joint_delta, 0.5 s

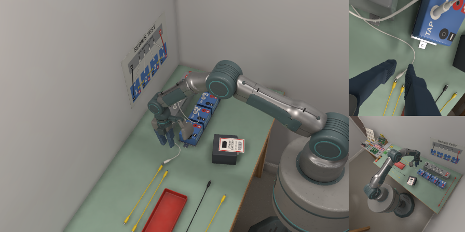R joints -7 67 69 4 54 -93, 663 92 72, -18 4 -98, -98 -13 18, 26. Torso joints 312. Camera -12 893 1447, 41 -52 -75, -83 -56 -7

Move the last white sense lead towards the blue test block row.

R504569372589639789499
